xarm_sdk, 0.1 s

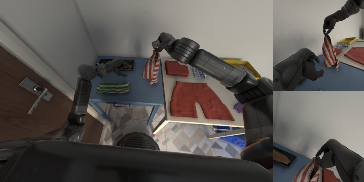R 570 -61 1072, 47 32 -82, 87 1 50, 0, tips 14 38 123, 17 52 124, 7 45 62, -11 43 55, -22 42 51. L 479 100 966, 18 -60 -78, -80 37 -47, 16, tips 15 -25 124, 15 -68 125, 6 -44 75, -10 -40 66, -21 -39 59. Base. Head 5 55. Camera 82 6 1373, 54 5 -84, 9 -100 0
right.set_servo_cartesian([570.1, -60.7, 1071.7, 148.9, -15.9, 99.7])
right.set_gripper_position(0)
right.move_thumb(13.8, 38.1, 123.4)
right.move_index(16.6, 52.3, 124.2)
right.move_middle(6.7, 45.1, 62.4)
right.move_ring(-10.5, 43.5, 55.2)
right.move_little(-22.1, 41.9, 50.7)
left.set_servo_cartesian([479.0, 99.8, 966.3, -148.9, -24.2, -128.6])
left.set_gripper_position(138)
left.move_thumb(14.9, -25.3, 124.4)
left.move_index(15.3, -68.2, 125.4)
left.move_middle(6.4, -43.6, 74.6)
left.move_ring(-9.7, -40.4, 66.1)
left.move_little(-21.4, -39.4, 59.4)
base.move(0.0, 0.0, 0.0)
head.move(5.0, 54.9)

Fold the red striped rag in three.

right.set_servo_cartesian([569.1, -60.0, 1078.5, 148.9, -15.9, 99.7])
right.move_thumb(16.6, 52.9, 117.8)
right.move_index(18.6, 39.8, 118.9)
right.move_middle(6.0, 45.1, 62.1)
right.move_ring(-10.7, 43.7, 55.0)
right.move_little(-22.2, 41.6, 51.2)
left.set_servo_cartesian([482.1, 99.1, 960.8, -149.5, -29.6, -128.3])
left.set_gripper_position(190)
left.move_thumb(14.9, -21.3, 124.4)
left.move_index(15.3, -72.2, 125.4)
left.move_middle(6.3, -43.6, 74.6)
left.move_little(-21.3, -39.4, 59.5)
